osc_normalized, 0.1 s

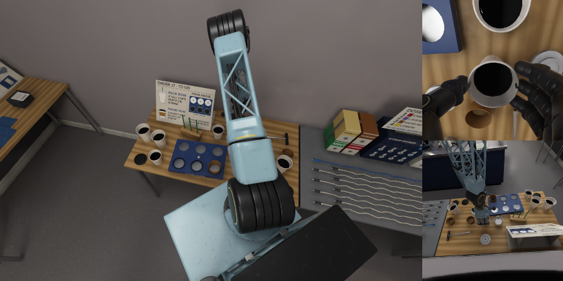R 569 -335 130, 2 -1 -100, 71 -71 2, 68, tips 0 -46 176, 30 40 177, 0 46 179, -30 40 177. Base. Camera 1 169 1176, 47 -26 -84, -49 -87 0

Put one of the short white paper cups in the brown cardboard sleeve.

[-0.006, 0.007, 0.032, 0.000, 0.000, 0.000, 0.30, 0.000, 0.000, 0.000, 0.000, 0.000, 0.000, 0.000, 0.000, 0.000, 0.000, 0.000, 0.000, 0.000, 0.000, 0.000]
